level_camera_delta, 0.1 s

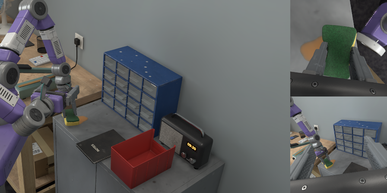R -214 655 1067, 23 7 97, 97 -7 -23, 94. L -264 1059 1494, 22 93 -28, -92 11 -37, 43. Camera 2013, 5 53 85, 100 -10 0

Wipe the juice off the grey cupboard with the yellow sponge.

R501500500 L488522501500502501499
